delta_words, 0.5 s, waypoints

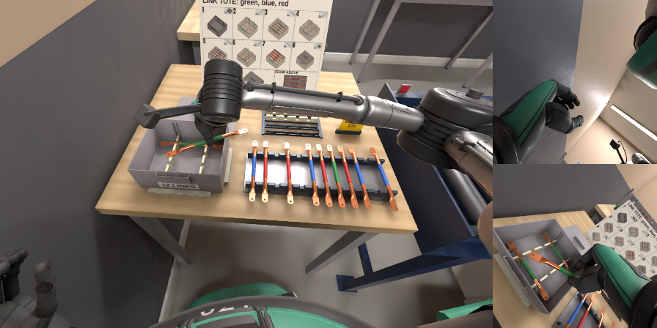R -82 356 333, -1 100 3, -36 -3 93, 0, tips 15 36 124, 17 56 126, 7 44 65, -9 41 58, -21 38 54. L -269 288 47, 33 -61 72, 89 46 -2, 21, tips 15 -29 124, 21 -64 126, 4 -65 125, -12 -65 122, -28 -67 110. Base. Head -10 49. Camera 481, 1 81 59, 100 -1 0

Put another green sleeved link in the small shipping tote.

R left 62 down 6 away 2 cw 24 open 1t501509497i501490497m500500499r500500500l501500500 L right 0 tipaway 0t500500500l500500500
